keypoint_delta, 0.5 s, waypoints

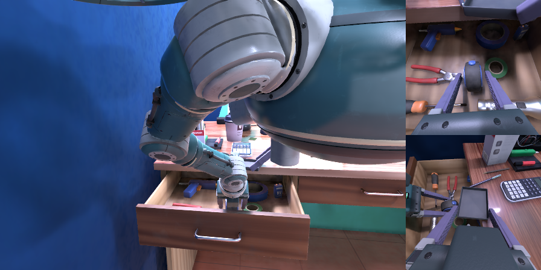R 165 298 794, -64 70 30, 42 0 91, 74. L 77 408 726, 6 75 65, 100 0 -9, 56. Camera 451, -1 25 97, 100 3 0

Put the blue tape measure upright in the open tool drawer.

R506499503502501518508501502 L489438476498502499498505493
